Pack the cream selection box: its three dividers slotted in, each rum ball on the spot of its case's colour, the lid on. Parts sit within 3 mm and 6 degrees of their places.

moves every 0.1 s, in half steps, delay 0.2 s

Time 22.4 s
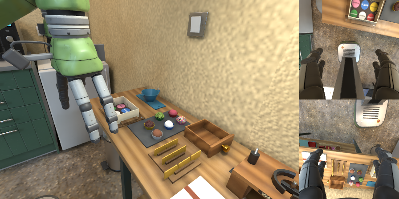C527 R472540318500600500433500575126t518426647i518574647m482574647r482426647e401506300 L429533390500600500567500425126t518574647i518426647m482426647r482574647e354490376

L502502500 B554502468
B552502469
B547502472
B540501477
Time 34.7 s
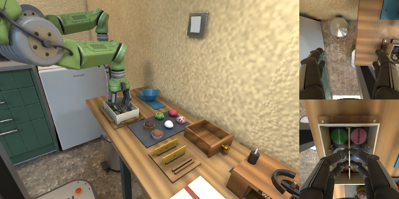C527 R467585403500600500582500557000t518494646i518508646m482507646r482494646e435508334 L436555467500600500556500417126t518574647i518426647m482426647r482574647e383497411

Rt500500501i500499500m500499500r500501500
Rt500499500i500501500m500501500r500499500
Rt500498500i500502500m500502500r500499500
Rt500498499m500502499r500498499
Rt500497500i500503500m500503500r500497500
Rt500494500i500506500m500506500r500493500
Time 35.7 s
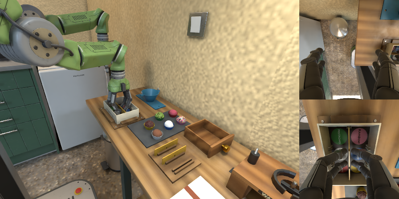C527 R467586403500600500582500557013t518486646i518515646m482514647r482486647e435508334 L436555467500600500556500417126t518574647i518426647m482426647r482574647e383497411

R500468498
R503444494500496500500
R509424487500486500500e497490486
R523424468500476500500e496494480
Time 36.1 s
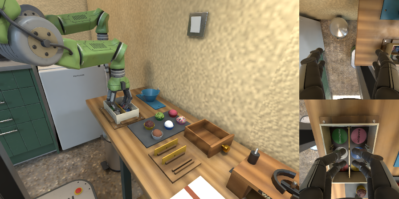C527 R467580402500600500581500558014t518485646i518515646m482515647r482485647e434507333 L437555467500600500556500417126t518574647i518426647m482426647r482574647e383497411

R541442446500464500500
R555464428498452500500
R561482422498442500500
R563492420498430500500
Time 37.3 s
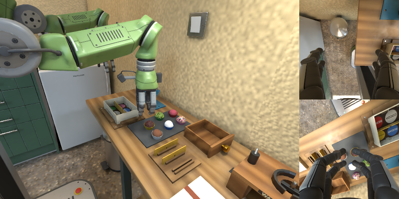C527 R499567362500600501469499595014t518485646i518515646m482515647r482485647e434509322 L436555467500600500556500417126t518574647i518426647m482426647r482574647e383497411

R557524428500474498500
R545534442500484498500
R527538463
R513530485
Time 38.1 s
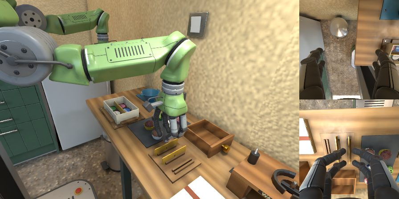C527 R515575343500600501444500583014t518485646i518515646m482515647r482485647e440512321 L437555467500600500556500417126t518574647i518426647m482426647r482574647e383497411

hold
hold
hold
R500514500
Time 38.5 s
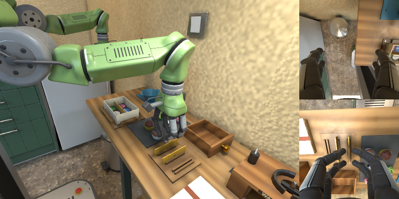C527 R515575343500600500444500583014t518485646i518515646m482515647r482485647e440512321 L437555467500600500556500417126t518574647i518426647m482426647r482574647e383497411

R500530500
R500540500
R500540500
R498532500500500500500
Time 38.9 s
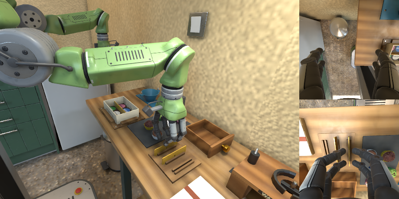C527 R515581343500600500445500583014t518485646i518515646m482515647r482485647e441513321 L437555467500600500556500417126t518574647i518426647m482426647r482574647e383497411

R498522498
hold
R498502498
hold
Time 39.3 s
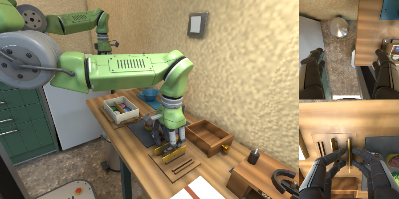C527 R515586343500600500444500583014t518485646i518515646m482515647r482485647e441514322 L437555467500600500556500417126t518574647i518426647m482426647r482574647e383497411

Rt500502500i500498500m500497500r500503500
Rt500504500i500496500m500495500r500505500
Rt500504500m500495500r500505500
Rt500504500i500496500m500495500r500505500
Rt500504500i500496500m500495500r500505500
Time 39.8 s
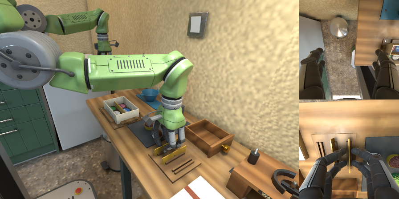C527 R515586343500600500444500583007t518489646i518512646m482511647r482489647e441514322 L437555467500600500556500417126t518574647i518426647m482426647r482574647e383497411

Rt500504500i500496500m500495500r500505500
Rt500504501i500496501m500495500r500505500
Rt500500501i500496500m500499499r500501499
Rt500502498i500497498m500494497r500505497
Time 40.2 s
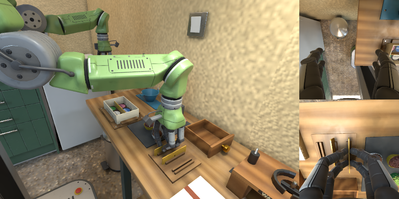C527 R515586343500600500444500583000t518492647i518509647m482508648r482492647e441514322 L437555467500600500556500417126t518574647i518426647m482426647r482574647e383497411

Rt500506496i500492495m500489494r500511494
Rt500510494i500487493m500484492r500516492
Rr500516493
Rt500509496
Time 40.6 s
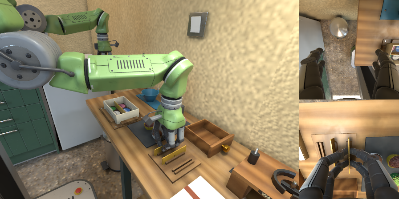C527 R515586343500600500445500583000t518493646i518507646m482507646r482493646e441514322 L437555467500600500556500417126t518574647i518426647m482426647r482574647e383497411

hold
Ri500487494
Rm500484493
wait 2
R498478500
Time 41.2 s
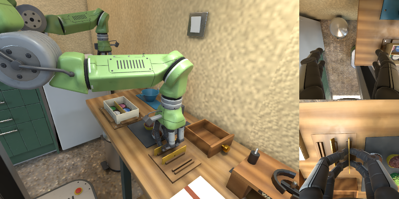C527 R515586343500600500445500583000t518494646i518507646m482507646r482494646e441514322 L437555467500600500556500417126t518574647i518426647m482426647r482574647e383497411

R498454500
R494426505
R487412513
R468418539e488488503
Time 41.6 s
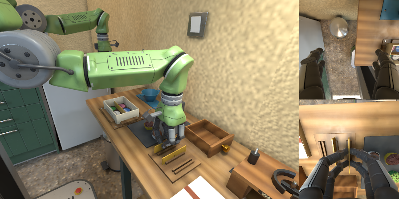C527 R515580343500600500445500583000t518494646i518507646m482507647r482493647e440512321 L437555467500600500556500417126t518574647i518426647m482426647r482574647e383497411

R448438565e480494504
R435464580
R430482587
R426494589
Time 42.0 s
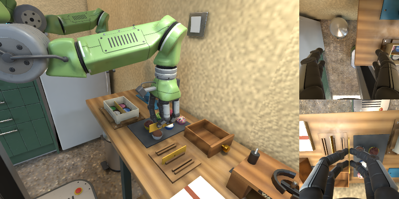C527 R505564355501600500445501583000t518494646i518507646m482507647r482493647e436510322 L437555467500600500556500417126t518574647i518426647m482426647r482574647e383497411

R426498589
R426500589
R426500589
R426502589500498502500
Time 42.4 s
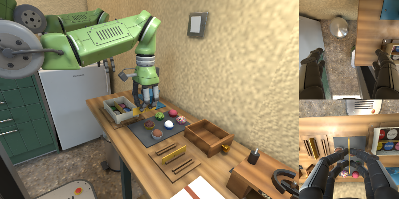C527 R492563372501600500445501583000t518494646i518507646m482507647r482493647e433509323 L437555467500600500556500417126t518574647i518426647m482426647r482574647e383497411

R426502589
R426504589
R428508589
R434522583
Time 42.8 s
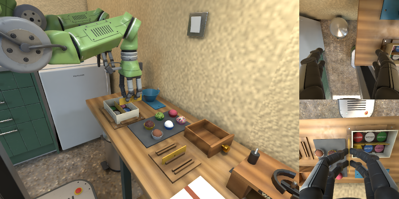C527 R477564390501600499444501583000t518494646i518507646m482507647r482493647e434508328 L437555467500600500556500417126t518574647i518426647m482426647r482574647e383497411

R441536572
R460542546
R480538522
R490524505
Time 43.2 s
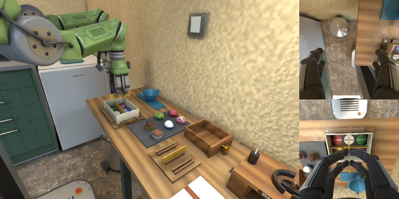C527 R465569407501600499444501583000t518494646i518507646m482507647r482493647e435508336 L436555467500600500556500417126t518574647i518426647m482426647r482574647e383497411

R496508500
hold
hold
hold
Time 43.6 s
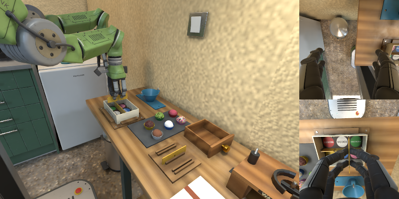C527 R463574408500600499444501583000t518494646i518507646m482507647r482493647e435508337 L436555467500600500556500417126t518574647i518426647m482426647r482574647e383497411

hold
hold
R500506498
R500514498
R498522496500498500500
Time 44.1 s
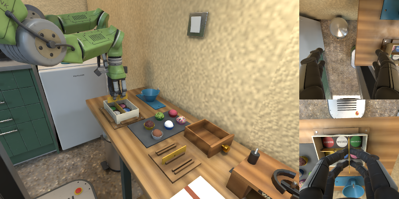C527 R463574408500600500444500583000t518494646i518507646m482507647r482493647e435509337 L436555467500600500556500417126t518574647i518426647m482426647r482574647e383497411

R498524496
R498526498
R500526498
R500528498
